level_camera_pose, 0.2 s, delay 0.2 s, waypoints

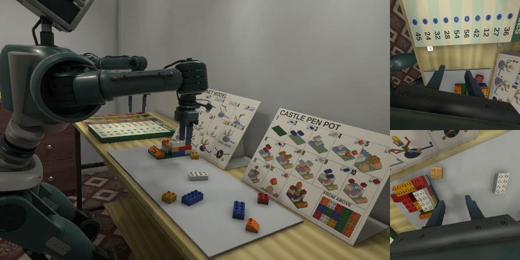R -13 332 1085, 0 100 1, 44 1 -90, 48. L -245 278 1317, 0 100 0, 96 0 29, 48. Base. Camera 441, 2 26 97, 100 -8 0
R497583521500600501544501410048 L439569579500600500596500529048 B500500500

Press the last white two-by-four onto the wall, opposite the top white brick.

R506584499500600500534500406048
